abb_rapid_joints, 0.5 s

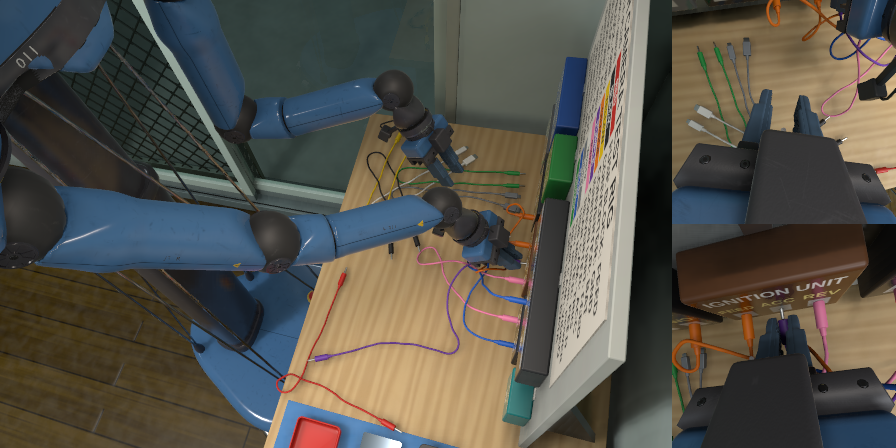R joints -38 35 39 -32 -45 55, 642 116 94, 64 3 -77, 1 -100 -3, 11. L joints 14 -8 113 19 -77 -34, 492 247 164, 53 -19 -83, -34 -94 0, 28. Torso joints 801. Base. Camera 599 -380 1156, -27 41 -87, 95 28 -16
T_ROB_R: MoveAbsJ [-37.8,35.0,38.9,-31.9,-44.6,55.0], vmax, fine, tool0;
T_ROB_R: g_MoveTo 10.6;
T_ROB_L: MoveAbsJ [14.3,-7.6,112.7,19.1,-76.7,-33.9], vmax, fine, tool0;
T_ROB_L: g_MoveTo 27.6;
Set_torso [801.3];
Set_base [0.0,0.0,0.0];

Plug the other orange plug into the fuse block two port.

T_ROB_R: MoveAbsJ [-38.4,37.5,34.3,-33.8,-42.8,57.6], vmax, fine, tool0;
T_ROB_R: g_MoveTo 0.3;
T_ROB_L: MoveAbsJ [14.6,-7.3,112.3,19.3,-76.7,-34.1], vmax, fine, tool0;
Set_base [0.0,-0.1,0.0];
